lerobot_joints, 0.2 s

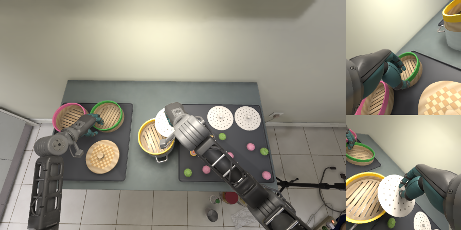R joints 12 12 -44 121 -1 -84 29, 433 4 200, 4 3 -100, 94 33 5, 2, tips 15 38 124, 24 58 125, 6 53 124, -11 43 56. L joints -19 19 14 112 45 -56 -32, 436 347 86, 13 -5 -99, -93 35 -14, 34, tips 15 -22 124, 21 -71 125, 4 -71 125, -12 -72 122. Torso joints 479. Base. Head 0 69. Camera 216 0 817, 36 0 -93, 0 -100 0
{"right_j1.pos": 11.5, "right_j2.pos": 12.4, "right_j3.pos": -43.6, "right_j4.pos": 120.9, "right_j5.pos": -0.6, "right_j6.pos": -84.3, "right_j7.pos": 29.0, "right_grip.pos": 3, "right_thumb_x.pos": 15.3, "right_thumb_y.pos": 37.9, "right_thumb_z.pos": 123.6, "right_index_x.pos": 24.3, "right_index_y.pos": 58.1, "right_index_z.pos": 125.3, "right_middle_x.pos": 5.6, "right_middle_y.pos": 52.7, "right_middle_z.pos": 124.1, "right_ring_x.pos": -10.7, "right_ring_y.pos": 42.8, "right_ring_z.pos": 56.0, "left_j1.pos": -19.0, "left_j2.pos": 19.3, "left_j3.pos": 14.1, "left_j4.pos": 111.6, "left_j5.pos": 44.7, "left_j6.pos": -55.9, "left_j7.pos": -31.7, "left_grip.pos": 35, "left_thumb_x.pos": 14.8, "left_thumb_y.pos": -22.2, "left_thumb_z.pos": 124.2, "left_index_x.pos": 20.8, "left_index_y.pos": -71.2, "left_index_z.pos": 125.4, "left_middle_x.pos": 4.2, "left_middle_y.pos": -71.0, "left_middle_z.pos": 125.5, "left_ring_x.pos": -12.2, "left_ring_y.pos": -72.1, "left_ring_z.pos": 121.7, "t1.pos": 479.2, "forward.pos": 0.0, "left.pos": 0.0, "turn_left.pos": 0.0, "pan.pos": 0.0, "tilt.pos": 68.8}

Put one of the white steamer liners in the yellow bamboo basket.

{"right_j1.pos": 13.6, "right_j2.pos": 11.6, "right_j3.pos": -52.5, "right_j4.pos": 120.6, "right_j5.pos": -4.7, "right_j6.pos": -85.6, "right_j7.pos": 36.9, "right_grip.pos": 0, "right_thumb_x.pos": 15.9, "right_thumb_y.pos": 49.1, "right_thumb_z.pos": 119.6, "right_index_x.pos": 22.0, "right_index_y.pos": 49.3, "right_index_z.pos": 122.5, "right_middle_x.pos": 6.4, "right_middle_y.pos": 50.7, "right_middle_z.pos": 123.1, "right_ring_x.pos": -10.7, "right_ring_y.pos": 43.6, "right_ring_z.pos": 56.0, "left_j1.pos": -19.1, "left_j2.pos": 19.2, "left_j3.pos": 14.1, "left_j4.pos": 111.4, "left_j5.pos": 44.8, "left_j6.pos": -55.7, "left_j7.pos": -31.8, "left_grip.pos": 35, "left_thumb_x.pos": 14.6, "left_thumb_y.pos": -22.0, "left_thumb_z.pos": 124.3, "left_index_x.pos": 20.8, "left_index_y.pos": -71.2, "left_index_z.pos": 125.4, "left_middle_x.pos": 4.3, "left_middle_y.pos": -70.5, "left_middle_z.pos": 125.0, "left_ring_x.pos": -12.1, "left_ring_y.pos": -72.1, "left_ring_z.pos": 121.7, "t1.pos": 480.3, "forward.pos": 0.0, "left.pos": 0.0, "turn_left.pos": 0.0, "pan.pos": 0.0, "tilt.pos": 68.8}
